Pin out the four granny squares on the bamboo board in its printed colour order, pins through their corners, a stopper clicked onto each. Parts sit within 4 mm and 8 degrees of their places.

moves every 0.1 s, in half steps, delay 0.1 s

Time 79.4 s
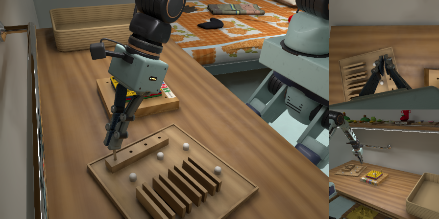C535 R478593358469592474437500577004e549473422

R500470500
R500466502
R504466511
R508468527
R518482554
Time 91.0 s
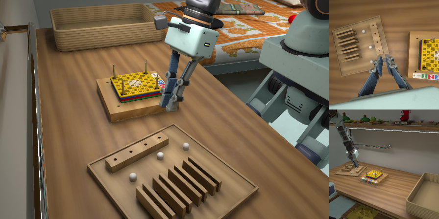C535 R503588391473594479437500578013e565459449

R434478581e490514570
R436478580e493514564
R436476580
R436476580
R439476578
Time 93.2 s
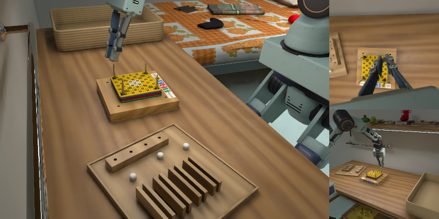C535 R466583437475594478437501578013e555475482

R500514500
R500514500
R500508500
hold
hold
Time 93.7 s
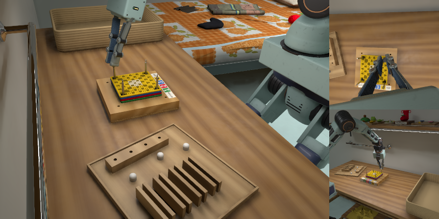C535 R466586437474594478437501578013e554476482

R500508500
R502518500500500498500
R504522501
R506528501501500496500
R506528501
hold
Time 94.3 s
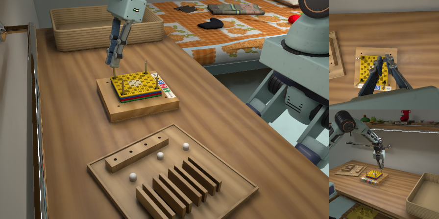C535 R466587436474594478437501578013e553476482

hold
hold
R502516500
R500506502500500498511
R498504501500500500500
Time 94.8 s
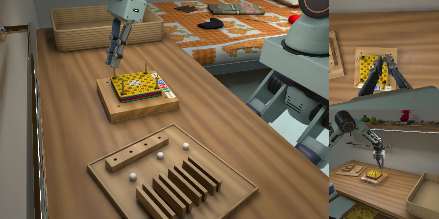C535 R466587437475594478437501578014e553476482

hold
hold
hold
hold
R500474500
R505452495
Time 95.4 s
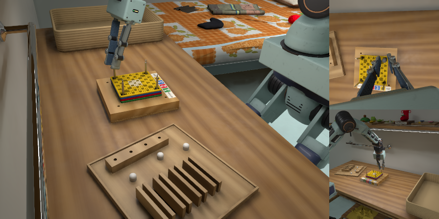C535 R466587437475594478437501578024e554476482

R527458473
R551482448502500499500
R565502433503500497500
R570514426503500497500
R569520424503500497500e510476455
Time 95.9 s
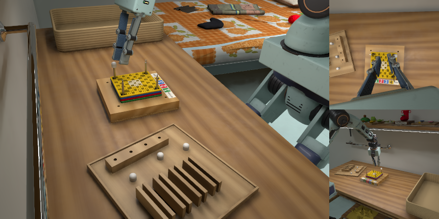C535 R477581425475595480437500578024e561466472

R566520421503498497500e505482454
R564522418501498496500
R564524418501500496500
R562526418501500496500
R558526419503500497500
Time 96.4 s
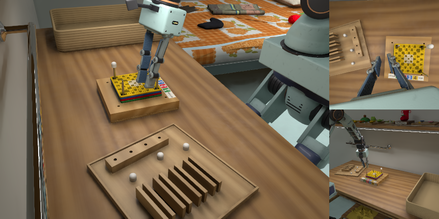C535 R495587403478596482437500578024e562461456

R558528417503500497500
R559528415501500496500
R553528420501500496500
R551530421e485510439
R542524434502498499500
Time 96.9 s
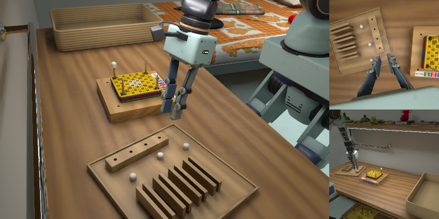C535 R509593383480597484437500578024e560461441

R530518451
R514510475
R504502493
hold
hold
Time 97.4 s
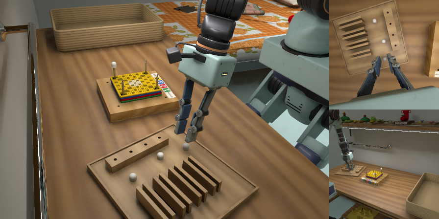C535 R516598373481597485437499577024e558463432

hold
hold
hold
R502508499500502498500
R502516499
R500524498
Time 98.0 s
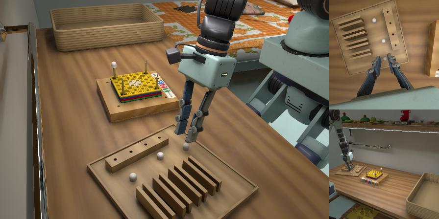C535 R516599372482597485437500578024e557463431

R500532500500500498500
R500534500
R500530500
R502518499
hold
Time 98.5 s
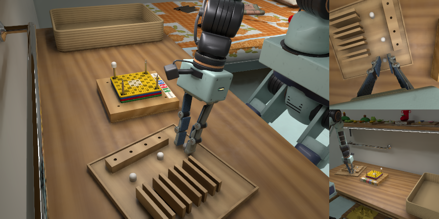C535 R516607372482597485437500578024e554467427

hold
hold
R500500502500500500476
hold
hold
hold
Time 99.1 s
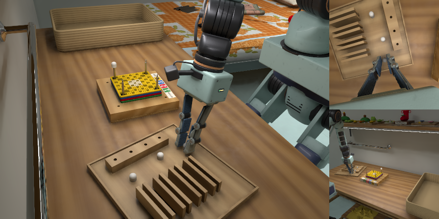C535 R516607372482597485437500578014e554467427

hold
hold
R500484500
R500458500
R496438509
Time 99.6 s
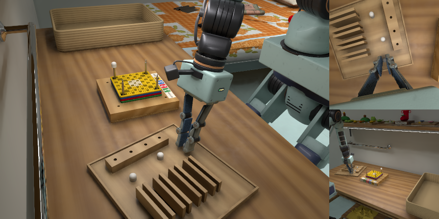C535 R516604372482597485437500578013e556465429

R489430528
R479436555
R471452582500500500500e530480575
R466466595
R462468602
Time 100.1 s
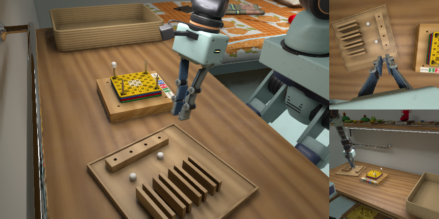C535 R511588386482597485437500578013e565458447

R462470602500500500500
R463472600500500502500
R460474602
R462474604e520502554
R462476604e516506555
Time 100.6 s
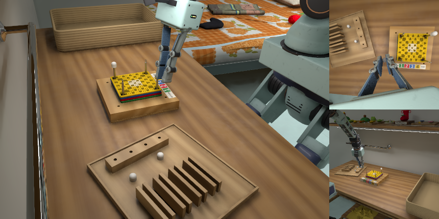C535 R501580414481597484437501578013e572457463

R462478602e515508551
R462478600e512510546
R462480600e509512543
R470494583e500514537
R482520551e487516528
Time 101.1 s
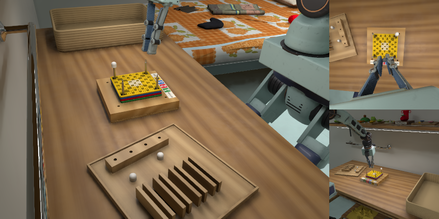C535 R491575439482597484437501578013e575460474

R491528522e487512513
R496516507e493504503
hold
hold
hold
